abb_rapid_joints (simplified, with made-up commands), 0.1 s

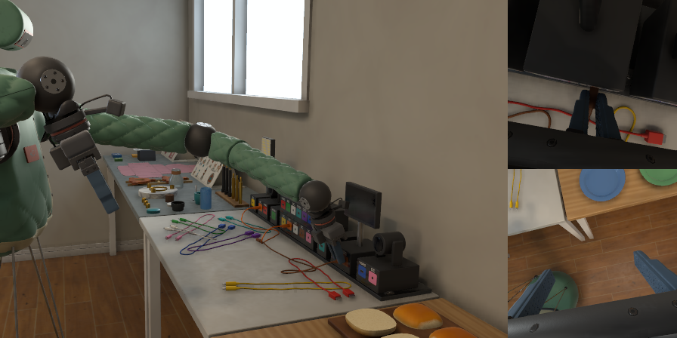R joints 102 115 -79 144 -83 83 -162, 395 -525 352, 41 8 -91, 20 -98 0, 110. L joints 84 11 -100 68 64 -70 77, 983 -77 55, 40 8 -91, 20 -98 0, 10. Torso joints 633. Base. Camera 498 -1392 549, 17 97 -17, 99 -17 2
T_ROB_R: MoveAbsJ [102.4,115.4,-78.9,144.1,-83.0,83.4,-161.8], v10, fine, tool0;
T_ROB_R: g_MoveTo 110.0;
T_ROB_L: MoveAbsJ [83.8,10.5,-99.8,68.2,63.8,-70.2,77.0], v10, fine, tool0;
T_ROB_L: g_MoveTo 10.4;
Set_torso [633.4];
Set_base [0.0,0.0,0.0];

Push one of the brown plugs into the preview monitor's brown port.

T_ROB_L: MoveAbsJ [83.9,10.5,-99.7,68.1,63.9,-70.3,76.9], v10, fine, tool0;
T_ROB_L: g_MoveTo 26.4;
Set_base [-0.3,0.0,0.0];
